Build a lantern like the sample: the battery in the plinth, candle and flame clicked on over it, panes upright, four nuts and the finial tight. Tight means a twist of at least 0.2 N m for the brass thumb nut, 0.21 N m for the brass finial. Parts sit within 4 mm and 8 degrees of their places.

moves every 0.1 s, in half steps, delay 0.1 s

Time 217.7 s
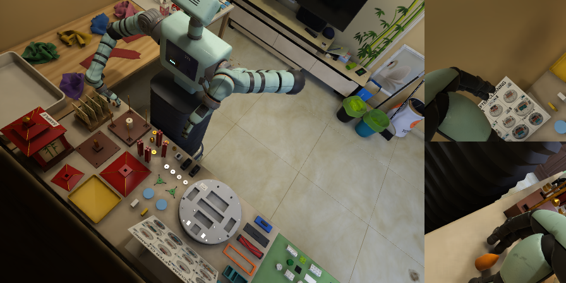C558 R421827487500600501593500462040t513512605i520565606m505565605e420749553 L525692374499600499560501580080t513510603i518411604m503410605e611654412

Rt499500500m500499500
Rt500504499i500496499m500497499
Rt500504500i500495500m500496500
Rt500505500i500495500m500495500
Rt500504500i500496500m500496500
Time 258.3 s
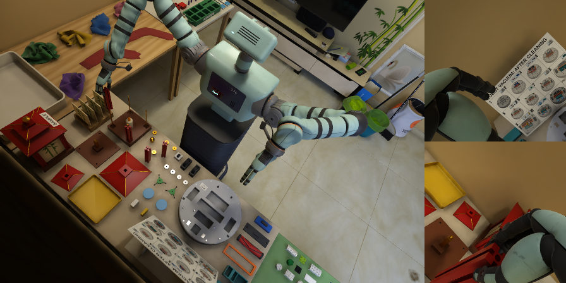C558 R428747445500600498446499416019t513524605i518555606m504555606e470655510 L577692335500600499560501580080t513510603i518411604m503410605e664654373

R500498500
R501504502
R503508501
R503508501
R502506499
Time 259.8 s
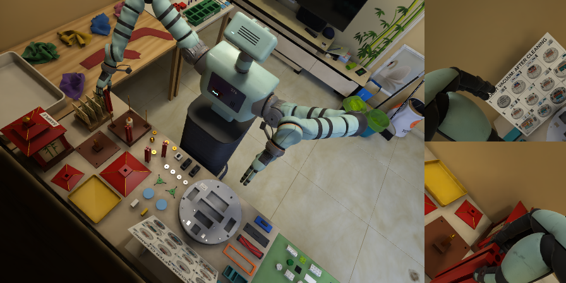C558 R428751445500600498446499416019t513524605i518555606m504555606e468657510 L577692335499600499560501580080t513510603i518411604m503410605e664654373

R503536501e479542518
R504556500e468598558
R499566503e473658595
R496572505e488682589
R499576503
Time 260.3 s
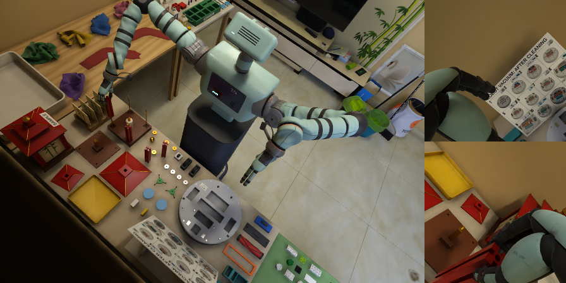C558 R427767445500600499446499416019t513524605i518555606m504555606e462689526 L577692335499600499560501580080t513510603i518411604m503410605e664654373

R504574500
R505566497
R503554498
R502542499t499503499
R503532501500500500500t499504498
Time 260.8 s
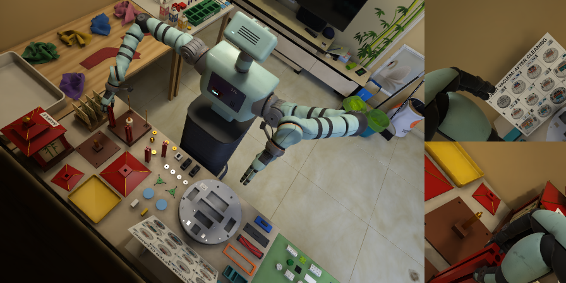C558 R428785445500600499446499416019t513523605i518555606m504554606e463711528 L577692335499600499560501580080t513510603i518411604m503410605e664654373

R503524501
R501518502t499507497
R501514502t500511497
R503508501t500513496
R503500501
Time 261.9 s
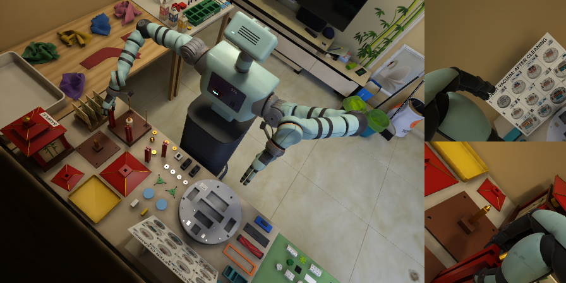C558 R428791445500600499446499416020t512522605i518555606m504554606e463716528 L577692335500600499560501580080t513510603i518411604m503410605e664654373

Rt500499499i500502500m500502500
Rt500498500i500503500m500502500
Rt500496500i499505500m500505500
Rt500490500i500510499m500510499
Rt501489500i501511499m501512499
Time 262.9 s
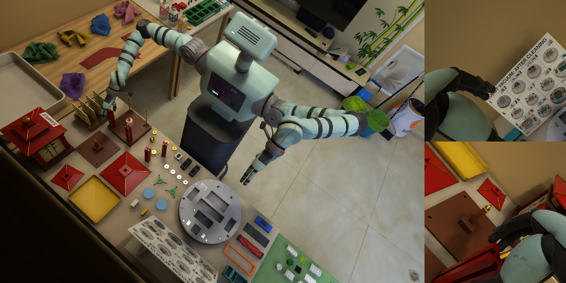C558 R428791445501600499446499416048t513509604i520570605m505569605e463717528 L577692335500600499560501580080t513510603i518411604m503410605e664654373

R503446501500498500500
R521428492500484500500
R542420480500464500500
R564434471500450500500
R583458463500442500500e493474485
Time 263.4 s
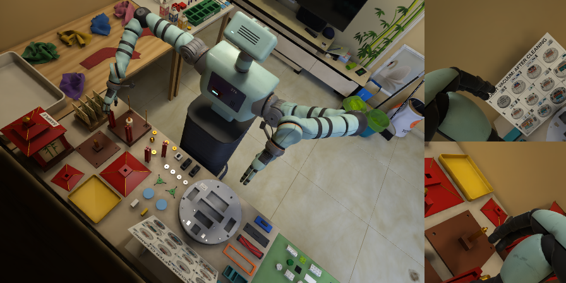C558 R436774441500600499468499405048t513509604i520570605m505569605e461697527 L577692335500600499560501580080t513510603i518411604m503410605e664654374

R588476460500438500500
R586486459499438498500
R582492462501438497500
R582496464501436497500
R579496464499436498500
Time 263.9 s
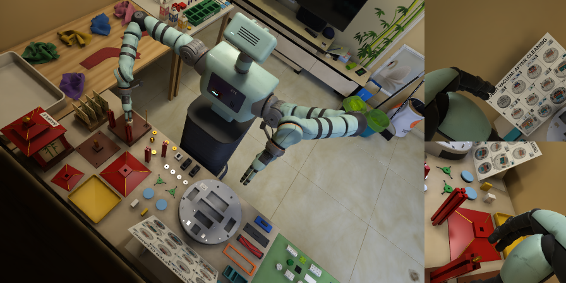C558 R459771431501600500526500403048t513509604i520570605m505569605e458707522 L577692335500600499560501580080t513510603i518411604m503410605e664654374

R579496464500436500500
R581496463500436500500
R579496464500438500500
R579500464500438500500
R581504463499438498500
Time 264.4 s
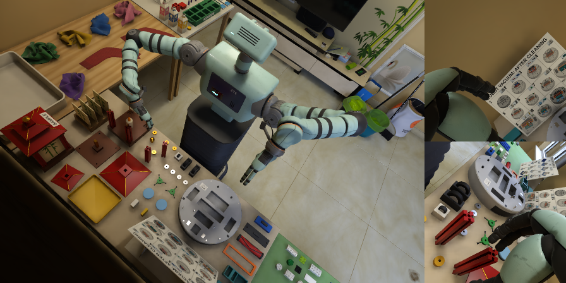C558 R480771421500600500576500435048t513509604i520570605m505569605e453722505 L577692335500600499560501580080t513510603i518411604m503410605e664654374

R583510463499440498500
R585518462500442500500
R572530468500450500500
R556540476500460500500
R536542486498470501500
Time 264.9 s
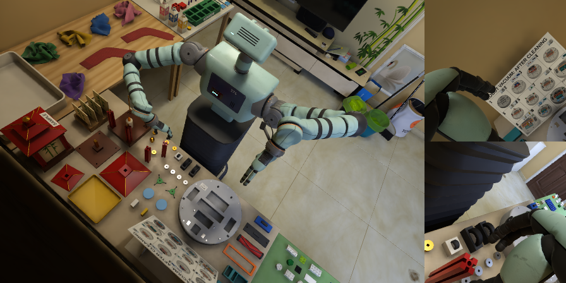C558 R501779411500600501598500481048t513509604i520570605m505569605e454735481 L578692335500600499560501580080t513510603i518411604m503410605e664654374

R518538495498478501500
R507524500500488500500
hold
hold
R499498503
Rt500502500i500499500m500498500
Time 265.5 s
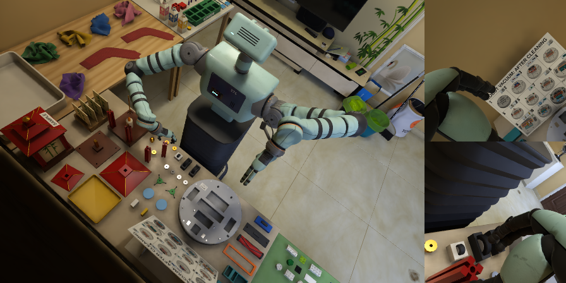C558 R503785410500600500600500492048t513509604i520570605m505569605e456739477 L578692335499600499560501580080t513510603i518411604m503410605e664655374

R499512503t500504500
R497530502497502499500t500502500m500499500
R497538502i500498500
R499534503
R499528503
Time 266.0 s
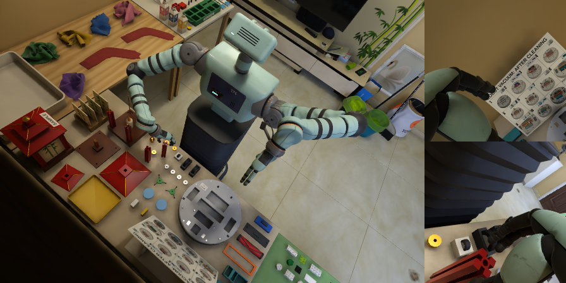C558 R502793410500600500600500491044t513511604i520568605m505568605e459743479 L578692335499600499560501580080t513510603i518411604m503410605e664655374

R501522502
R502512503
R501502502
hold
R501498502
hold
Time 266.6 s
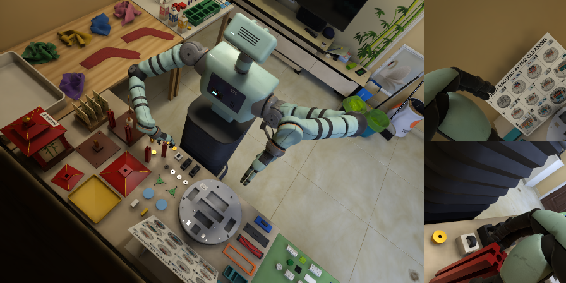C558 R503797410500600499600500491044t513511604i520568605m505568605e460745479 L578692335499600499560501580080t513510603i518411604m503410605e664655374

hold
hold
R498498501
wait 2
Rt500503500i498497500m498496500
Rt501510500i499496501m498495501
Ri499496501
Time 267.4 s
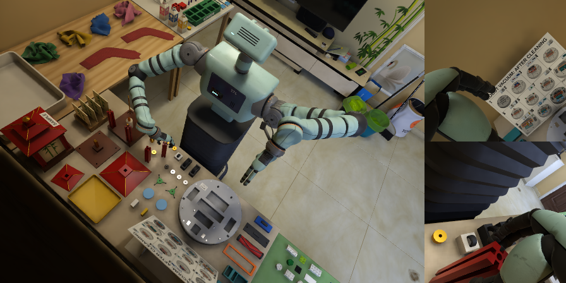C558 R502797410500600499600500491038t513515604i519565606m504565606e460745479 L578692335499600499560501580080t513510603i518411604m503410605e664655374

Rt501509500i500495500m499495500
Rt501507500i499493500m500494500
Ri499493499m500494499
Ri500494499m500494499
Rt500502500i500493499m500494499
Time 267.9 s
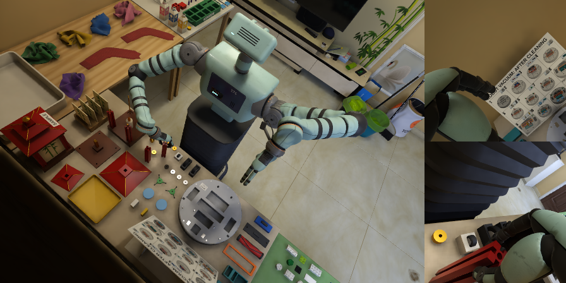C558 R502797410500600499600500491022t514524605i518558606m503558606e460745479 L578692335499600499560501580080t513510603i518411604m503410605e664655374

Rt500504499m501494499
Rt499506499m501495500
Rt499508498m501494499
Rt499510498
Rt499511498m500494498e507504503
Re515514505
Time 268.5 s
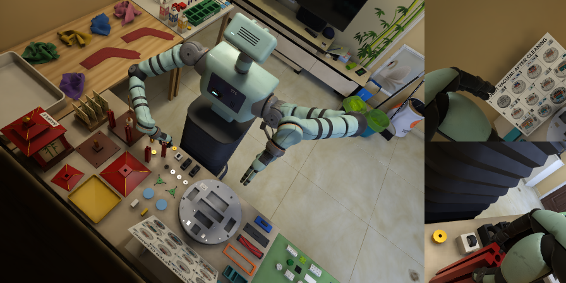C558 R502797410500600499600500491019t514523605i518555606m504554606e460745479 L578692335499600499560501580080t513510603i518411604m503410605e664654374

Re520524506
R502490503500502500500e517524508
R500466504500504500500e500500507
R494442509500510500500e481476512
R482426521500524500500e472462534
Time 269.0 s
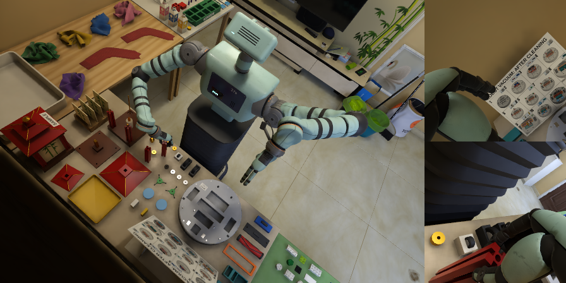C558 R502792411500600499599500488019t514523605i518555606m504554606e461746482 L578692335499600499560501580080t513510603i518411604m503410605e664654374

R472416534500538500500e471452559
R466408543500548500500
R463408545502554499500
R464414544501558497500
R465420541499560498500
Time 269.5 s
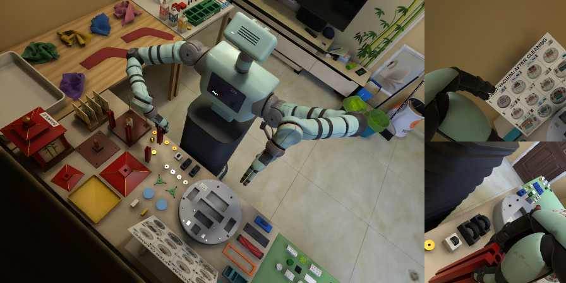C558 R493768420499600499586500449019t513523605i518555606m504554606e455728503 L577692335499600499560501580080t513510603i518411604m503410605e664654373

R463424543502560499500e506414587
R463430545502558499500
R459436547500558500500
R459442550500558500500e542410585
R458448553500558500500t499503499m500499499e554474581
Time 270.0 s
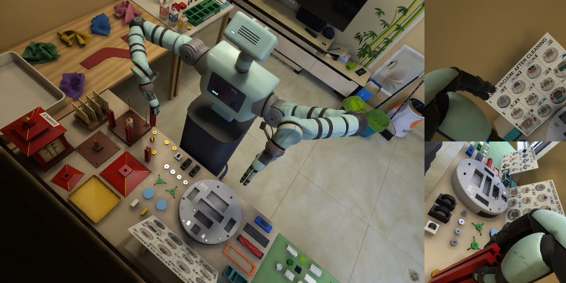C558 R483751431499600499549500413019t513523605i518555606m504554606e458706522 L577692335500600499560501580080t513510603i518411604m503410605e664654373

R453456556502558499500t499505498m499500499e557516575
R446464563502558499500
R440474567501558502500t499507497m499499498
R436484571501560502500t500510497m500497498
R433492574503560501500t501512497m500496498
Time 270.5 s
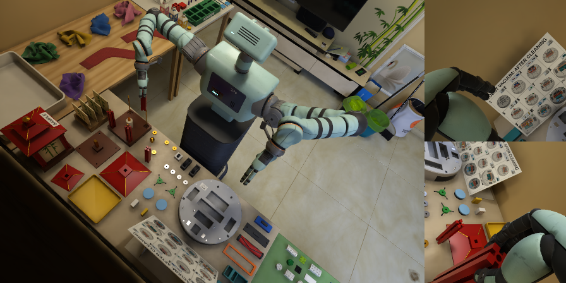C558 R468740449500600499491499400020t512523604i518555606m503555605e479711545 L577692335499600499560501580080t513510603i518411604m503410605e664654374

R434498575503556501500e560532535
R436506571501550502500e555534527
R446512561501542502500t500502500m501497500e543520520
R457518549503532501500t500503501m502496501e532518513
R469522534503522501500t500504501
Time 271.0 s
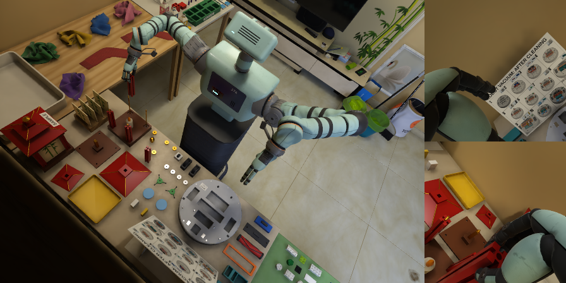C558 R453741466500600499450499413019t512524604i518556606m503556605e491717552 L578692336499600499560501580080t513510603i518411604m503410605e664654373

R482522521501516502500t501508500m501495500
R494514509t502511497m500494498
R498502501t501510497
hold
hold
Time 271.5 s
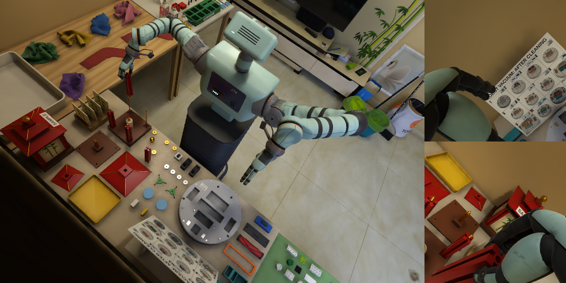C558 R448746471499600500440499420019t512523605i518555606m504554607e495721553 L578692335499600499560501580080t513510603i518411604m503410605e664654374

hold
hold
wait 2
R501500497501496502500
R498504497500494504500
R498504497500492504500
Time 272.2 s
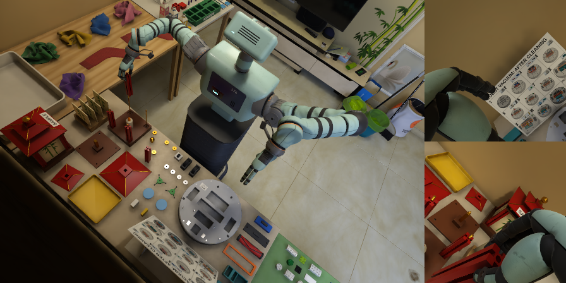C558 R448746471498600500442499419019t512523605i518555606m504554607e495722552 L578692335499600499560501580080t513510603i518411604m503410605e664654374

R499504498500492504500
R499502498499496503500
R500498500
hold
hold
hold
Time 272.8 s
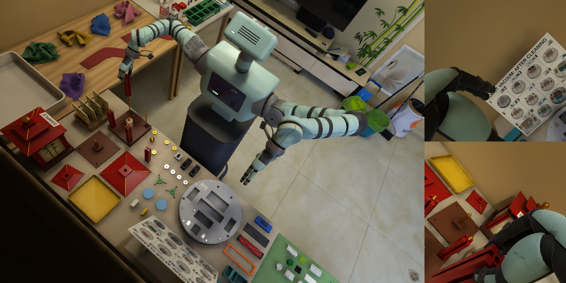C558 R447747471496600500445498417019t512523605i518555606m504554607e495723552 L578692335499600499560501580080t513510603i518411604m503410605e664654374

hold
R502498499
R504502500
R503506501
R500508500
R500508500
R502508499
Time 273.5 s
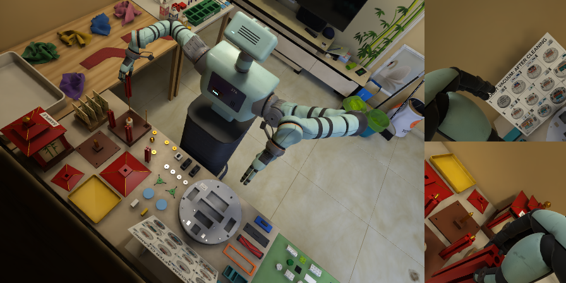C558 R448749471496600500445498417019t512523605i518555606m504554607e496725552 L578692335499600499560501580080t513510603i518411604m503410605e664654374

R502504499
hold
hold
R500520500500498500500
R499542498
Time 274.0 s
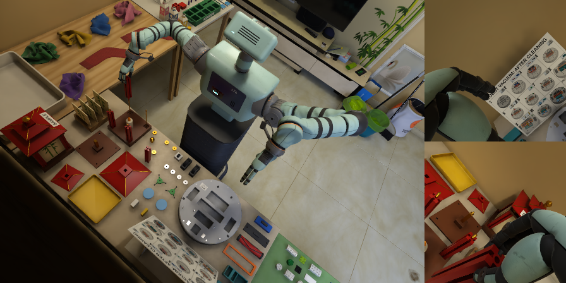C558 R448752471496600500445498416019t512523605i518555606m504554607e497726552 L578692335499600499560501580080t513510603i518411604m503410605e664654374

R499558498500498500500
R500568500500498500500e526552486
R500576500500498500500e531558482
R502578499500498500500e530552481
R500572500500498500500e529544482
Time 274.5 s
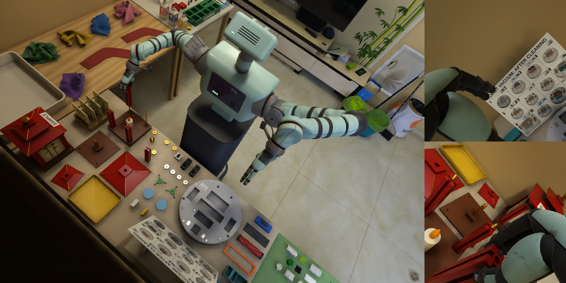C558 R447773471496600500447498415019t512523605i518555606m504554607e504740548 L578692335499600499560501580080t513510603i518411604m503410605e664654374

R500562500e526538481
R502550499
R502540499
R500532500
R500524500
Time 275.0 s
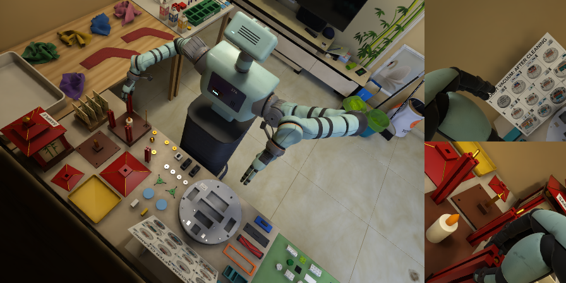C558 R447787471496600500447498415019t512523605i518555606m504554606e510748544 L578692335499600499560501580080t513510603i518411604m503410605e664654374

R500518500
R500512500
R500506500
hold
hold
hold
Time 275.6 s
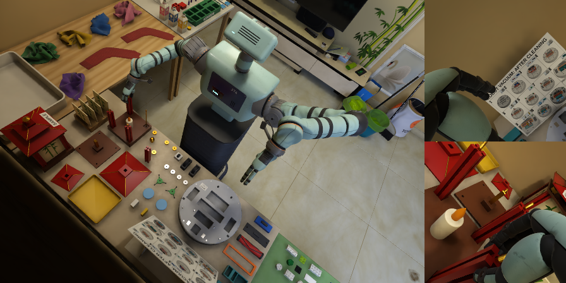C558 R447790471496600500447498415019t512523605i518555606m504554606e511749543 L578692335499600499560501580080t513510603i518411604m503410605e664654374

R499502498
R499504498
R498506501t499504499m499500499
R498506501t500506498m498501499
Rt500508497m498502499
R499500498t501510497m499500498
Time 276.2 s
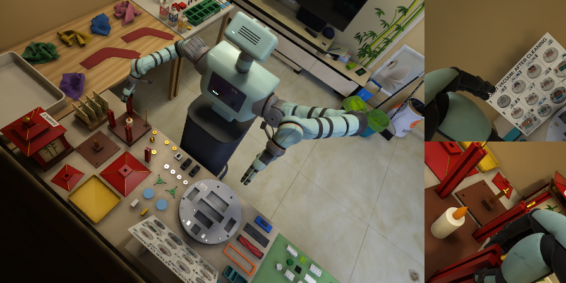C558 R447791471496600500447498415020t512523604i518555606m502555605e511750543 L578692335499600499560501580080t513510603i518411604m503410605e664654374

Rt501513496m500498498
Rt501514497m501498500
Rt501507499i500498500m501499501
Rt500499500i500499500m500500501
Rt500498500i500501500m499501500
Rt500498500m499502500
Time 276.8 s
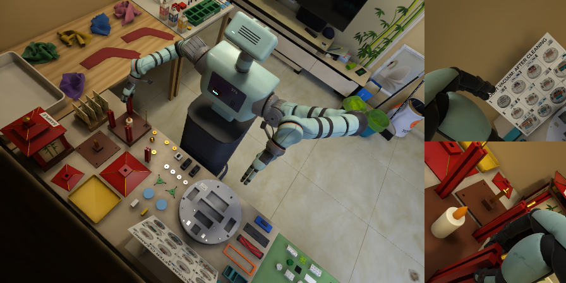C558 R447792471496600500447498415022t512521605i518556606m502556605e511750543 L578692335499600499560501580080t513510603i518411604m503410605e664654374

Rt500498500i500502500m499503500
Rt500498500i500503500m500504500
R500498500t500492500i500509500m501509500
Rt501488500i501512500m502512500
Rt501491500i501510499m502508500
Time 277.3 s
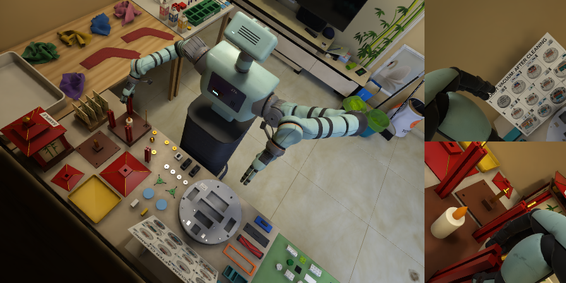C558 R447792471496600500447498415034t512516605i518562606m502563606e511750542 L578692335499600499560501580080t513510603i518411604m503410605e664654374

Ri501505499m502504500
hold
Rm501501500
R500482500i501500500
R500456500
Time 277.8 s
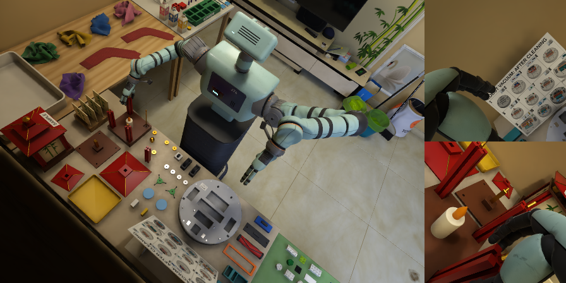C558 R447791471496600500447498415048t513509605i519570605m505569606e511750542 L578692335499600499560501580080t513510603i518411604m503410605e664654374

R505434490e477478512
R516422469500498500500e464476507
R529430441501496497500e448484493
R541452412501494497500e434502471
R549472395499494498500e428518451
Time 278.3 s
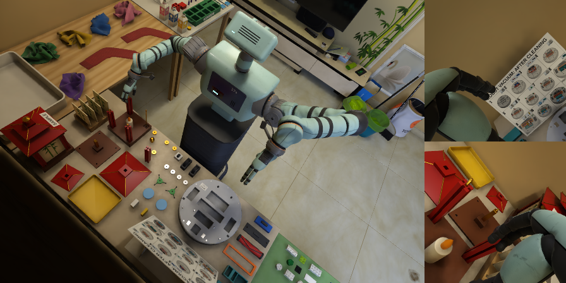C558 R453773458497600500449499414048t513509605i520569605m505570606e498745542 L578692336500600499560501580080t513510603i518411604m503410605e664654374

R553484390499494498500e426528433
R555492389501494497500e429536415
R554496387501494497500e435540399
R554498387498492497500e449542388
R555500389498492497500e467542381
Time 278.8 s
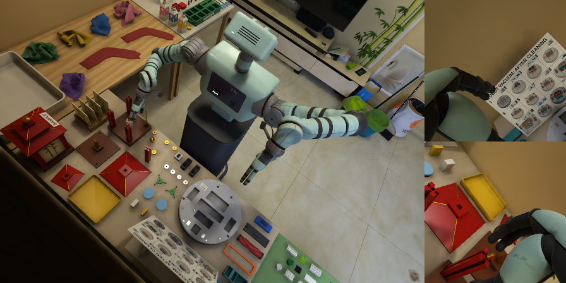C558 R466772430498600501453500412048t513509605i520569605m505570606e483753523 L577692335500600499560501580080t513510603i518411604m503410605e664654374

R554506392499492498500e485540379
R553516397499494498500
R545528414498496497500
R533536436498496497500
R522542460499496498500
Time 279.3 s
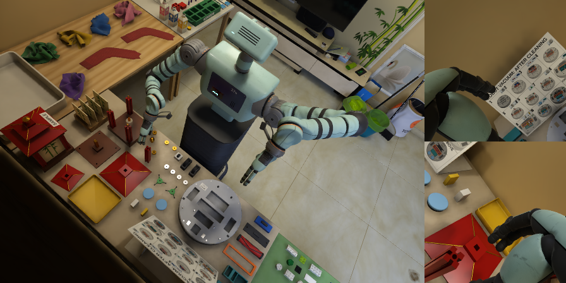C558 R480778402500600501458500409048t513509605i520569605m505570606e480764490 L578692335500600499560501580080t513510603i518411604m503410605e664654374

R511542481
R506532494
hold
hold
hold
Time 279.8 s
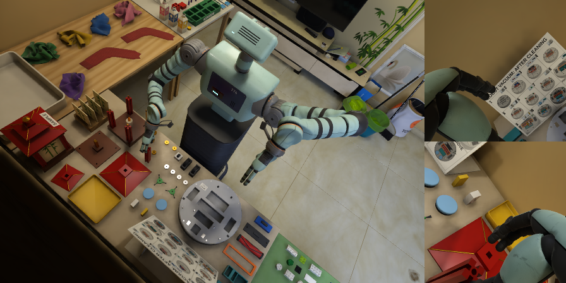C558 R482785399500600500459500409048t513509605i520569605m505570606e483765489 L578692335499600499560501580080t513510603i518411604m503410605e664654374

R501498502
R501500502t500502500i500498500m500498500
R500516504t500504500
R500532507t500502500
R499536506t500504499i500497500m500497499
R499532506498500501500t499500500i500499500m501500500
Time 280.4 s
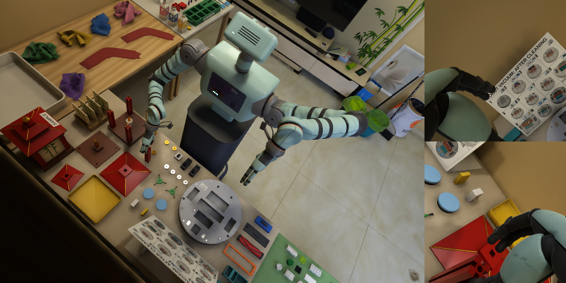C558 R482791399500600500459500409044t513511605i520568605m505568606e484766492 L578692335499600499560501580080t513510603i518411604m503410605e664654374

R499526503t500499500i500501500
R501520502i500501500m500501500
R501510502t500499500
hold
hold
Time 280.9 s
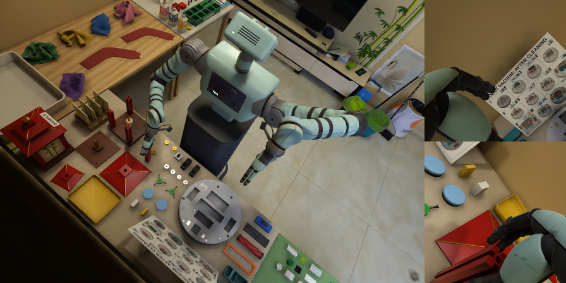C558 R482797399500600500459500409044t513511604i520567605m505568605e485766493 L578692335499600499560501580080t513510603i518411604m503410605e664654374

hold
hold
hold
R500496504
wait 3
Rt501511500i498496501m498496501
Rt501510500
Rt501510500i499496501m499496501
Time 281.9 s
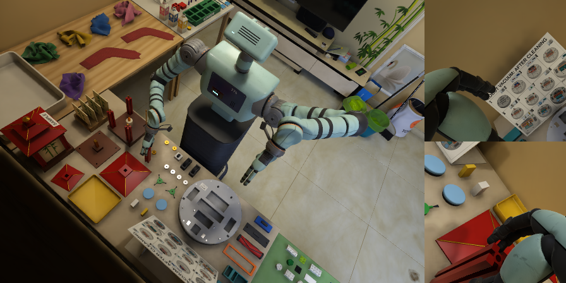C558 R482796400500600500459500409041t513513605i520567606m505567605e485766494 L578692335499600499560501580080t513510603i518411604m503410605e664654374

Rt501507500i499494500m500495500
Ri500493500m500494500
Ri500493499m500494500
Ri500494499m500494499
Rt500502500i499492498m500494499
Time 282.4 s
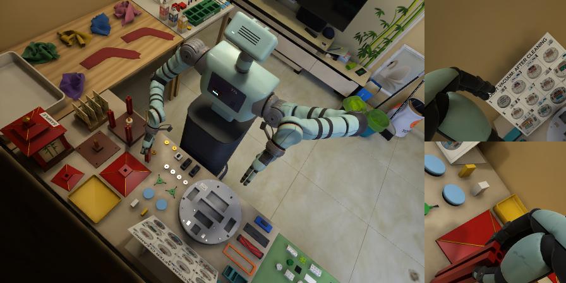C558 R482796400500600500459500409022t514524605i518558606m503559606e485766494 L578692335499600499560501580080t513510603i518411604m503410605e664654374

Rt500505499i499493498m500493498
Ri499493498m500496499
Rt499505499i499494499m500497499
Rt499505499i500496500
R501494502t500503499i500498500m500500501
